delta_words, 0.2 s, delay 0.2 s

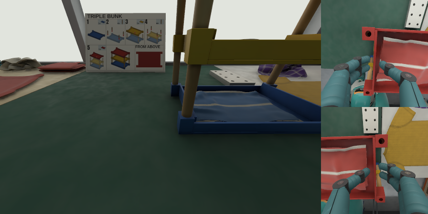R 313 -139 246, -1 100 0, 100 1 3, 19, tips 0 -19 145, 12 17 146, -12 18 147. L 60 -137 244, 0 100 0, 100 0 1, 20, tips 0 19 146, 12 -18 146, -12 -18 147. Base. Head 0 32. Camera 146, 0 53 85, 100 0 0

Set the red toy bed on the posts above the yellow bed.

R right 4 up 36 tipaway 0 close 1t500500499i500501500m500500500 L left 4 up 36 away 1t500500500i500500500m500500500 B500500500
